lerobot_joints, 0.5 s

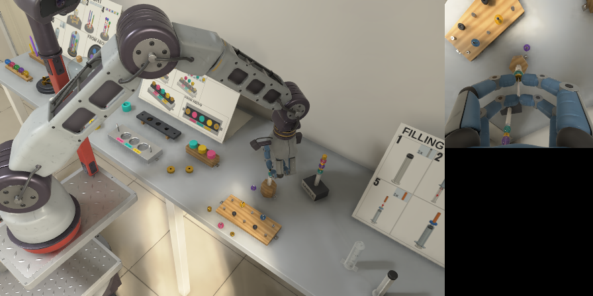R joints -54 42 86 0 51 -90, 663 516 897, 0 1 -100, -81 58 0, 7, tips 18 -11 131, 18 12 131, -18 8 130, -18 -8 130. Torso joints 385. Camera 965 -155 1697, -43 57 -71, 79 62 2
{"j1.pos": -54.2, "j2.pos": 42.4, "j3.pos": 86.1, "j4.pos": 0.3, "j5.pos": 51.2, "j6.pos": -90.3, "grip.pos": 6, "thumb_x.pos": 18.4, "thumb_y.pos": -11.5, "thumb_z.pos": 130.6, "index_x.pos": 18.4, "index_y.pos": 11.5, "index_z.pos": 130.9, "middle_x.pos": -18.4, "middle_y.pos": 8.0, "middle_z.pos": 129.8, "ring_x.pos": -18.4, "ring_y.pos": -7.9, "ring_z.pos": 129.8, "t1.pos": 385.5}

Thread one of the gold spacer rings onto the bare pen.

{"j1.pos": -54.2, "j2.pos": 42.3, "j3.pos": 85.8, "j4.pos": 0.0, "j5.pos": 51.8, "j6.pos": -88.6, "grip.pos": 7, "thumb_x.pos": 18.4, "thumb_y.pos": -12.5, "thumb_z.pos": 130.6, "index_x.pos": 18.4, "index_y.pos": 12.6, "index_z.pos": 130.9, "middle_x.pos": -18.4, "middle_y.pos": 9.5, "middle_z.pos": 129.8, "ring_x.pos": -18.4, "ring_y.pos": -9.4, "ring_z.pos": 129.8, "t1.pos": 385.5}
